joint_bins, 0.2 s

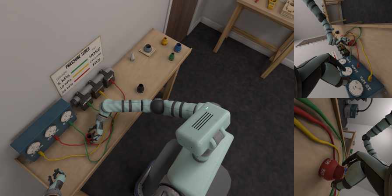R joints 69 4 -39 43 120 -75 -117, 559 150 52, 46 64 -62, -81 58 0, 34, tips 13 7 105, 13 71 105, 6 36 60. L joints 19 52 22 99 117 -88 -77, 520 410 187, 82 0 -57, -1 100 0, 11, tips 13 -23 105, 13 -56 106, 5 -37 62. Torso joints 262. Base. Camera 144 352 1214, 23 -45 -86, -81 -57 9

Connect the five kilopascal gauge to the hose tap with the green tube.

128 128 128 128 128 128 128 108 128 128 128 128 128 128 128 128 129 128 128 128 128 128 128 128 35 128 128 128 128 128 128 128 128 128 128 128 128 128
